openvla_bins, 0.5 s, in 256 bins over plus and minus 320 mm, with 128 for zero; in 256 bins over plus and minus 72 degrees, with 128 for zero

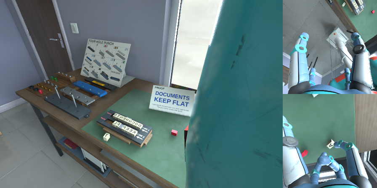R 364 100 576, 0 85 53, 100 1 -1, 73, tips 0 -104 101, 22 0 124, 0 -17 79, -21 0 124. L -202 -65 82, 0 85 53, 50 -46 73, 126, tips 0 73 123, 73 0 123, 0 -73 123, -73 0 123. Base. Head -60 32. Camera 466, 0 -85 -53

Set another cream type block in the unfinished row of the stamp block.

129 128 128 128 130 128 147 128 128 128 128 128 128 128 128 128 128 128 128 128 128 128 128 128 128 255 128 128 128 128 128 128 128 128 128 128 128 128 128 128 128 128 128
